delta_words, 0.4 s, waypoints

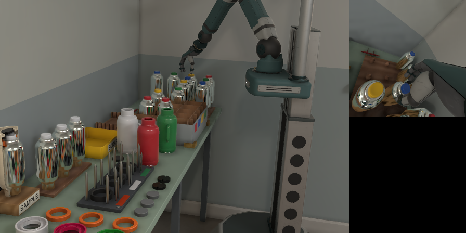R 85 452 2532, -1 100 1, -63 -1 77, 52, tips 15 13 124, 24 80 125, 7 80 125. Base. Camera 689, 1 27 96, 100 -4 0

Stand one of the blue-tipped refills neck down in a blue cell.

R right 9 down 16 away 32 tipaway 1 cw 3 open 1t500500500i500500500m500501500 B500500500
